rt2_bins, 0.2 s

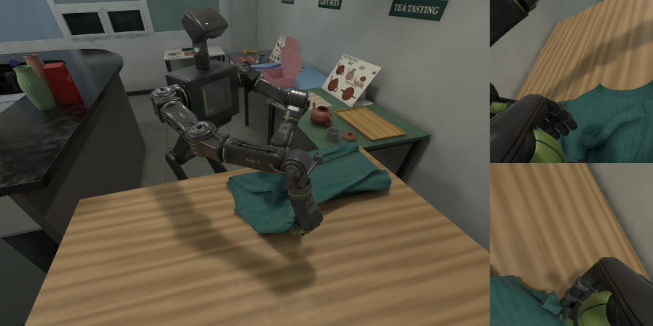R 674 -204 921, -34 2 -94, 94 -5 -34, 0, tips 15 38 125, 21 51 125, 5 50 126, -12 47 122, -28 49 110. L 469 -40 979, 0 1 -100, -18 98 1, 40, tips 15 -19 125, 21 -75 125, 4 -74 126, -12 -75 122, -28 -77 109. Base. Camera 841 -605 1488, -54 56 -63, 73 68 -3

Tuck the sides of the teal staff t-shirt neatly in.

0 128 128 128 128 128 128 254 128 128 128 128 128 128 128 128 128 128 128 128 128 128 128 132 108 112 127 128 122 148 128 128 128 128 128 128 128 128 128 128 128 128 128 128 128 128 128 128
